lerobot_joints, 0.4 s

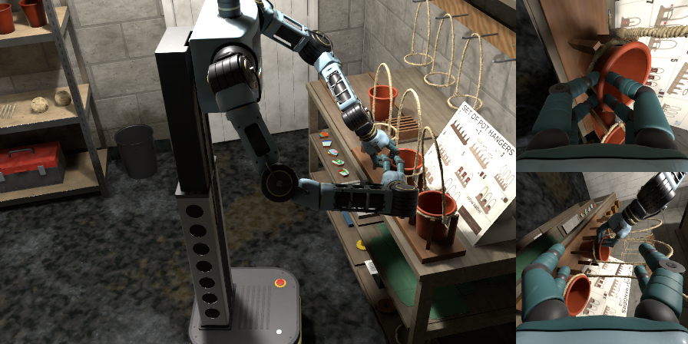R joints 20 31 -15 69 102 -88 -85, 475 -178 1012, -3 92 -38, 18 38 91, 100, tips 19 -58 131, 19 58 131, -19 58 131, -19 -58 131. L joints 55 18 -96 81 21 -68 -88, 527 59 903, 55 9 -83, 82 11 56, 3, tips 19 11 130, 19 -8 130, -19 -9 131, -19 9 131. Torso joints 877. Base. Camera 240 -1396 1931, -8 80 -59, 100 6 -7
{"right_j1.pos": 20.4, "right_j2.pos": 31.2, "right_j3.pos": -15.4, "right_j4.pos": 68.5, "right_j5.pos": 101.9, "right_j6.pos": -88.2, "right_j7.pos": -84.9, "right_grip.pos": 89, "right_thumb_x.pos": 18.7, "right_thumb_y.pos": -58.2, "right_thumb_z.pos": 130.9, "right_index_x.pos": 18.6, "right_index_y.pos": 57.7, "right_index_z.pos": 131.1, "right_middle_x.pos": -18.6, "right_middle_y.pos": 58.3, "right_middle_z.pos": 131.0, "right_ring_x.pos": -18.6, "right_ring_y.pos": -58.4, "right_ring_z.pos": 131.1, "left_j1.pos": 54.5, "left_j2.pos": 18.2, "left_j3.pos": -96.0, "left_j4.pos": 81.0, "left_j5.pos": 20.9, "left_j6.pos": -67.8, "left_j7.pos": -87.7, "left_grip.pos": 3, "left_thumb_x.pos": 19.1, "left_thumb_y.pos": 10.8, "left_thumb_z.pos": 130.3, "left_index_x.pos": 18.6, "left_index_y.pos": -8.4, "left_index_z.pos": 130.4, "left_middle_x.pos": -18.6, "left_middle_y.pos": -9.0, "left_middle_z.pos": 130.5, "left_ring_x.pos": -18.6, "left_ring_y.pos": 8.8, "left_ring_z.pos": 130.8, "t1.pos": 876.9, "forward.pos": 0.0, "left.pos": 0.0, "turn_left.pos": 0.0}

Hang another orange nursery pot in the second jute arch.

{"right_j1.pos": 20.4, "right_j2.pos": 31.2, "right_j3.pos": -15.4, "right_j4.pos": 68.5, "right_j5.pos": 101.9, "right_j6.pos": -88.2, "right_j7.pos": -84.9, "right_grip.pos": 90, "right_thumb_x.pos": 18.7, "right_thumb_y.pos": -58.4, "right_thumb_z.pos": 130.9, "right_index_x.pos": 18.6, "right_index_y.pos": 58.0, "right_index_z.pos": 131.0, "right_middle_x.pos": -18.6, "right_middle_y.pos": 57.6, "right_middle_z.pos": 130.9, "right_ring_x.pos": -18.6, "right_ring_y.pos": -57.6, "right_ring_z.pos": 131.0, "left_j1.pos": 54.5, "left_j2.pos": 18.2, "left_j3.pos": -96.0, "left_j4.pos": 81.1, "left_j5.pos": 20.8, "left_j6.pos": -67.9, "left_j7.pos": -87.7, "left_grip.pos": 21, "left_thumb_x.pos": 19.1, "left_thumb_y.pos": 21.0, "left_thumb_z.pos": 130.4, "left_index_x.pos": 18.6, "left_index_y.pos": -20.7, "left_index_z.pos": 130.5, "left_middle_x.pos": -18.6, "left_middle_y.pos": -21.2, "left_middle_z.pos": 130.6, "left_ring_x.pos": -18.6, "left_ring_y.pos": 21.4, "left_ring_z.pos": 130.7, "t1.pos": 876.9, "forward.pos": 0.0, "left.pos": 0.0, "turn_left.pos": 0.0}
